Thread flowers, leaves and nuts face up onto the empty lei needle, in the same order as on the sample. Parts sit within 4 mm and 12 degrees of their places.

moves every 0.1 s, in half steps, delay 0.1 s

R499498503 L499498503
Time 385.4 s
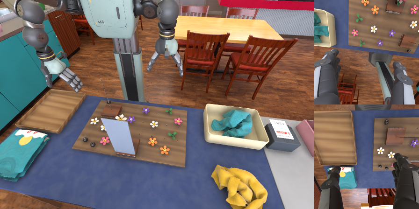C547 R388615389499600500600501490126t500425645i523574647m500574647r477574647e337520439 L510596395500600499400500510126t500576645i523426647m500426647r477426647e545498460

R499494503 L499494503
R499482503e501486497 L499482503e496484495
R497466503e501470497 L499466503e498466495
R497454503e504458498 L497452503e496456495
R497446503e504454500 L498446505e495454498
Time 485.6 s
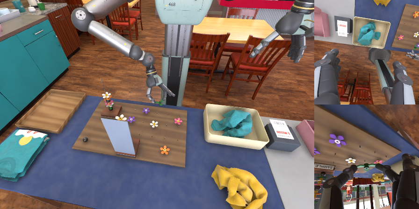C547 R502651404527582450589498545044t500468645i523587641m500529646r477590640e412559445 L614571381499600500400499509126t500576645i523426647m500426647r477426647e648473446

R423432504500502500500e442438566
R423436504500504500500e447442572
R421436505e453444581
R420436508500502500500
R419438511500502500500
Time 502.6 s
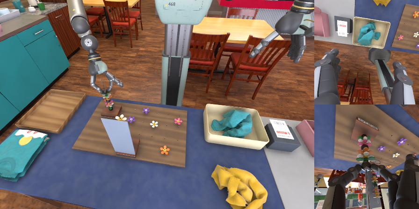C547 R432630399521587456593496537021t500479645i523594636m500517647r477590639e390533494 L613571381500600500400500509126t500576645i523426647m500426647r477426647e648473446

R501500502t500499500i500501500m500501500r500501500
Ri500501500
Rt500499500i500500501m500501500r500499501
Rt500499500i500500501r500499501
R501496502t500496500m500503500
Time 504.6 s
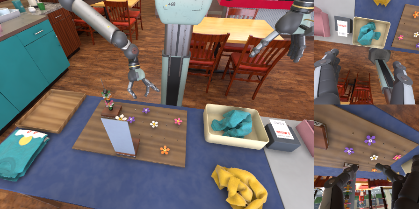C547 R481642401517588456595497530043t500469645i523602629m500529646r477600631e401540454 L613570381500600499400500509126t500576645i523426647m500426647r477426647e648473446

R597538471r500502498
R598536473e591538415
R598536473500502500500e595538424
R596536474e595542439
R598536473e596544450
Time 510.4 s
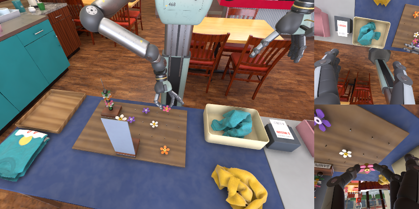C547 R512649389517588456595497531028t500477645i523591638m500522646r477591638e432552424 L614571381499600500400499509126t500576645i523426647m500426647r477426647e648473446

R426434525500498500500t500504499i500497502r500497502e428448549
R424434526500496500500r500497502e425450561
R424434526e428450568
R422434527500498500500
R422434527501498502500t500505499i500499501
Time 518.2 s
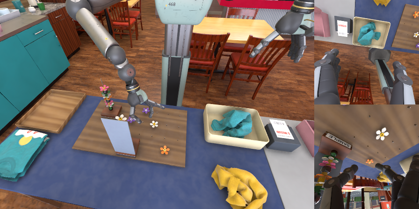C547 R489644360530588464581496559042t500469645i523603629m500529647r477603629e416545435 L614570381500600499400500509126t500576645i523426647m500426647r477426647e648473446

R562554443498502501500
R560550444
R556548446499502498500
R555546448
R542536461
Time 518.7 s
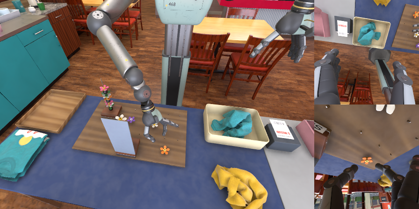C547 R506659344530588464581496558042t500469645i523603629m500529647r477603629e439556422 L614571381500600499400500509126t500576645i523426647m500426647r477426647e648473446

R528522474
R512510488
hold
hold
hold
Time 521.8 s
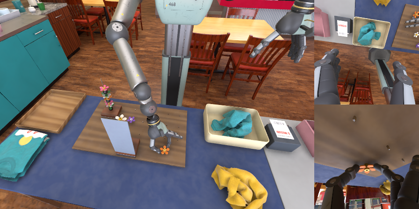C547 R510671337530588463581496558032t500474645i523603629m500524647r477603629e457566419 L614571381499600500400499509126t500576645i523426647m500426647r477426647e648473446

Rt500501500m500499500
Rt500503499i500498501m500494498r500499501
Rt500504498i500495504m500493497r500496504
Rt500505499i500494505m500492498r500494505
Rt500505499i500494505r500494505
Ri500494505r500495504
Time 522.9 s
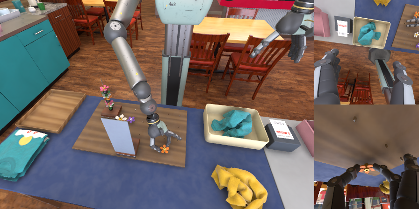C547 R510669337530588463582496558027t500476645i523590639m500521647r477592638e455565419 L614571381499600500400499509126t500576645i523426647m500426647r477426647e648473446

R456442538500504500500e423458513
R441440553500504500500e408456525
R434436559500506500500
R433434559500506500500
R433434561500506500500
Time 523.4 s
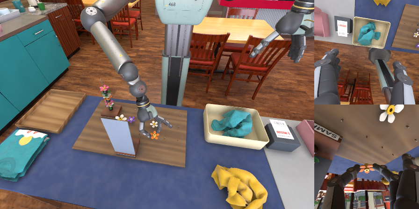C547 R496652349528588462584497553027t500476645i523587641m500521647r477587640e433553424 L614571381499600500400499509126t500576645i523426647m500426647r477426647e648473446

R435436560500504500500
R436436558500504500500
R433436559502506499500
R434438559502506499500e440460565
R433436559500506500500e444458570
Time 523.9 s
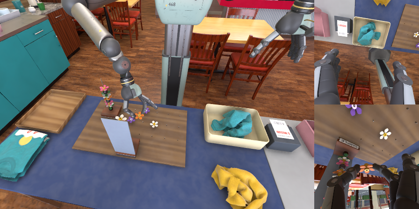C547 R478635366526588460587496549027t500477645i523587641m500521647r477587640e410542441 L614571381499600500400499509126t500576645i523426647m500426647r477426647e648473446

R433436561500506500500
R433436561500506500500
R434434559500506500500
R434436559502506499500
R433438561502506499500
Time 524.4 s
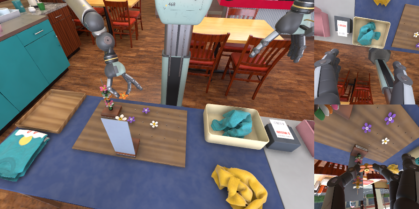C547 R459617382524588458590496544026t500477645i523587641m500521647r477587640e396533464 L613571381499600500400500509126t500576645i523426647m500426647r477426647e648473446

R433440561501506502500
R429442561501506502500
R425452563
R425464561500504500500
R437482544500504500500
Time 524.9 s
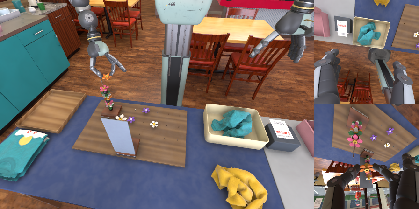C547 R439603399521588458592496539026t500477645i523587641m500521647r477587640e390530493 L613571381499600500400500509126t500576645i523426647m500426647r477426647e648473446

R453494526
R478502501503502501500
R501506482
hold
R505500496
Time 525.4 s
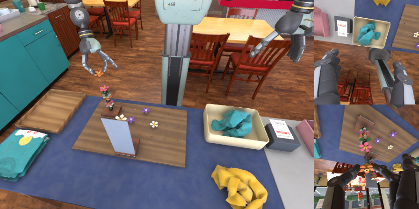C547 R431602401521588458593496537026t500477645i523587641m500521647r477587640e390531501 L613571381500600500400500509126t500576645i523426647m500426647r477426647e648473446

R502498504
hold
hold
hold
hold
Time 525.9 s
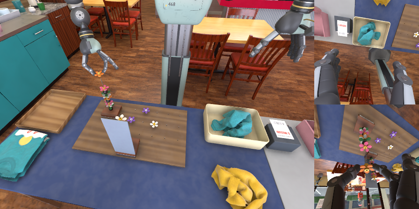C547 R431602401520588458593496537026t500477645i523587641m500521647r477587640e390531500 L613570381500600499400500509126t500576645i523426647m500426647r477426647e648473446

R504500500
hold
hold
hold
hold
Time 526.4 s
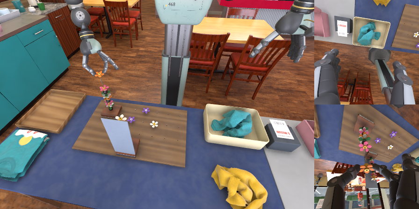C547 R431603401520588458593496537026t500477645i523587641m500521647r477587640e390531500 L613571381500600500400500509126t500576645i523426647m500426647r477426647e648473446

hold
hold
R503504501
R503512501
R501514502
R501514502
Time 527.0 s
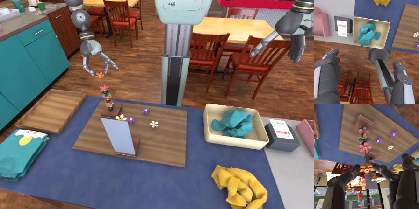C547 R432605400520588458593496537026t500477645i523587641m500521647r477587640e390531500 L613571381500600500400500509126t500576645i523426647m500426647r477426647e648473446

R501512502498498501500
R501514502498496501500
R499520503500486500500
R498526501500474500500
R497530499500468500500
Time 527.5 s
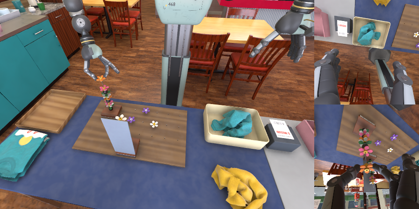C547 R431610400524588459590497544026t500477645i523587641m500521647r477587640e390531499 L613571381500600499400500509126t500576645i523426647m500426647r477426647e648473446

R497532499500468500500
R496530500500470500500
R498526501500474500500
R501522502500484500500
R501518502t500505499r500499501
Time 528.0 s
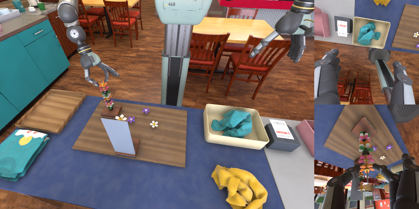C547 R431618400534588467574496567026t500477645i523587641m500521647r477587640e390532494 L613571381500600500400500509126t500576645i523426647m500426647r477426647e648473446

hold
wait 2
R501498502
Rt500503499m500495499
R501500502t500501500m500498500
Rt500499500m500501500
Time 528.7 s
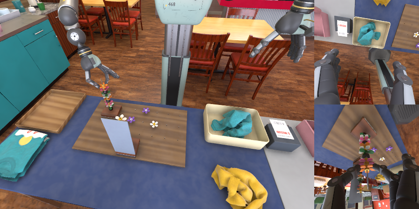C547 R431620400534588468573496568026t500477645i523587641m500521647r477586641e390532493 L613571381500600500400500509126t500576645i523426647m500426647r477426647e648473446

hold
Rt500499500m500501500
Rt500499500m500501500
R501496502t500496500m500503500
R498486505t500492500i500505497m500506500r500505497
R495474509t500493500i500510493r500511493
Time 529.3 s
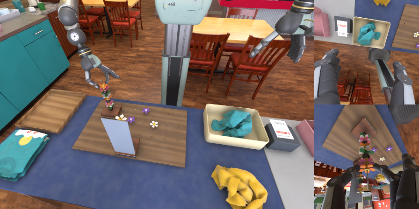C547 R430620400534588468573496568031t500475645i523587641m500523647r477586641e390532493 L613571381500600500400500509126t500576645i523426647m500426647r477426647e648473446

R495472513500504500500t500496500i500511492r500511492
R501478511500508500500i500510492r500509493
R529490482500514500500i500507494r500507494
R561500450500520500500
R579508437500522500500r500504497e505498414
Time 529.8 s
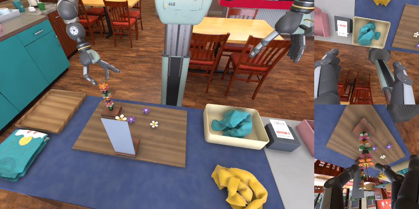C547 R432615400532588465578496563042t500469645i523600631m500528647r477599632e390532495 L613570381500600499400500509126t500576645i523426647m500426647r477426647e648473446

R584516438500526500500e510496407
R584526448498530501500i500501499e517502407
R587538465498532501500
R582548478497532499500
R578560488499532498500
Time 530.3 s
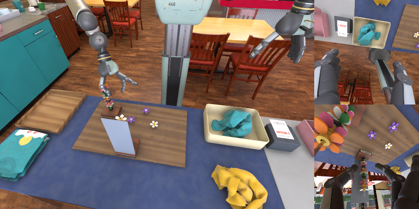C547 R454622384522588459591497541042t500469645i523602629m500529647r477603629e394533470 L613571381500600500400500509126t500576645i523426647m500426647r477426647e648473446

R581566494500534500500
R581568494500536500500
R578570493500536500500e565548406
R577570496498534501500e574552411
R578568497498534501500e584562420
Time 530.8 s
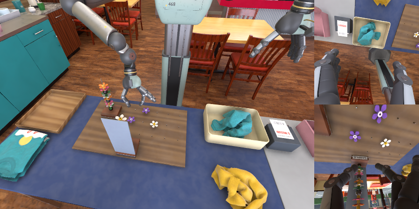C547 R475640381507588454600496509042t500469645i523602629m500529647r477603629e407544445 L613571381500600500400500509126t500576645i523426647m500426647r477426647e648473446

R576568498500534500500e595566428
R575566496500534500500e601566438
R566558496500530500500
R552546498499522498500
R533532500499516498500
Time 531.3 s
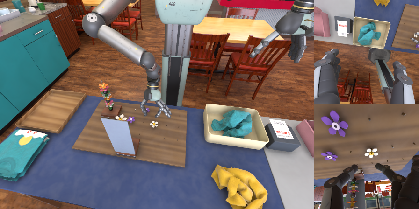C547 R496659379492588454598497478042t500469645i523602629m500529647r477603629e433561428 L614571381500600499400500509126t500576645i523426647m500426647r477426647e648473446

R513512500500508500500
hold
hold
hold
hold
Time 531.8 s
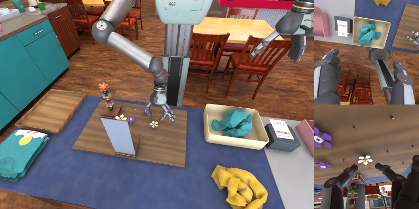C547 R500663379489588454596497471042t500469645i523602629m500529647r477603629e439566426 L614571381499600500400500509126t500576645i523426647m500426647r477426647e648473446

hold
R496500502
hold
hold
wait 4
R496510500
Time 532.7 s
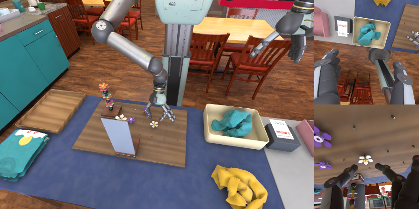C547 R500663379489588454596497471042t500469645i523602629m500529647r477603629e439566426 L614571381499600500400499509126t500576645i523426647m500426647r477426647e648473446

R494524496
R494528496
R494524496
R497520499
R499518503
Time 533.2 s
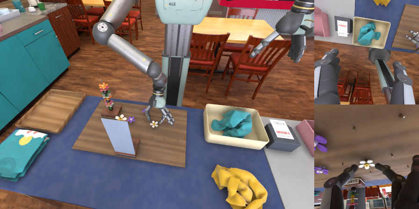C547 R499669377489588454596497471042t500469645i523602629m500529647r477603629e440568427 L614571381499600500400499509126t500576645i523426647m500426647r477426647e648473446

R500510504
R499502503
hold
hold
Rt500504500m500495500
R498498501t500506500m500494500
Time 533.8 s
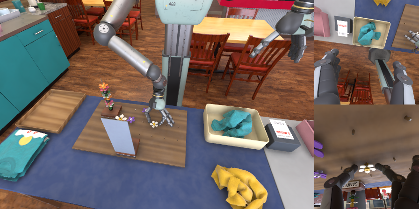C547 R499672377490588454596496471042t500469645i523602629m500529647r477603629e440569427 L614571381499600500400499509126t500576645i523426647m500426647r477426647e648473446

hold
Rt500506500m500494500
Rt500506500m500494500
Rt500501499m500498499
Rt500504498i500498502m500493497r500499501
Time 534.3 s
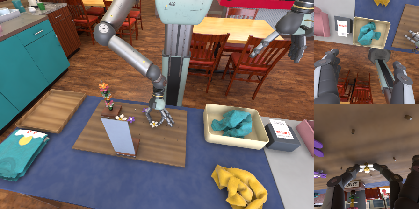C547 R499672377490588454596496471029t500476646i523602629m500523648r477603629e440569427 L614571381499600500400499509126t500576645i523426647m500426647r477426647e648473446

Ri500495504m500492497r500496504
Rt500505499i500494505r500494505
Ri500494505r500494505
Ri500494505r500495504
Ri500493505r500495504
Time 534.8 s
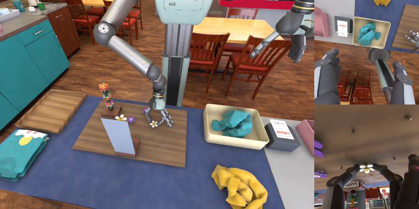C547 R499672377490588454596496471028t500476645i523597634m500521646r477597634e440569427 L614571381499600500400499509126t500576645i523426647m500426647r477426647e648473446

Ri500493505r500495503
R499488503
R497470503i500495503r500498501e495484494
R488454508498496501500r500496503
R474444516500488500500
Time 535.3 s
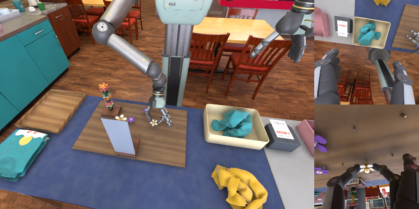C547 R499667378490588454596496472027t500477645i523588640m500521646r477591638e439568427 L614571381499600500400499509126t500576645i523426647m500426647r477426647e648473446

R459432525500482500500
R447424533500476500500r500499500
R442422537500474500500e414434542
R441420536500474500500e414432553
R441420536500474500500t500504499r500499500e418436566
